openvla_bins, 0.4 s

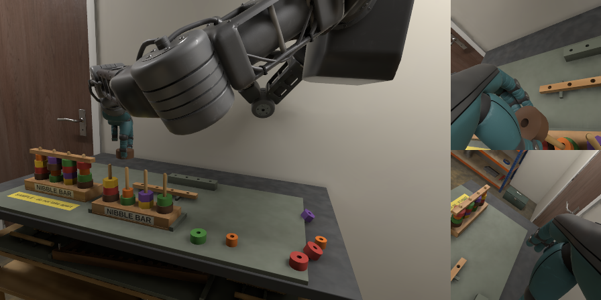R -143 -234 925, -7 97 23, -96 -13 24, 96, tips 15 -12 123, 21 106 124, 4 106 125, -13 107 122. L -287 4 731, -7 97 23, 25 24 -94, 40, tips 15 -19 124, 24 -74 125, 7 -75 125, -10 -42 56. Base. Camera 400, 7 -97 -23

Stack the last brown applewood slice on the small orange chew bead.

128 128 128 128 128 128 255 128 128 128 128 128 128 128 128 128 128 128 128 130 151 131 129 128 127 69 128 128 128 128 128 128 128 128 128 128 128 128 128 128 128
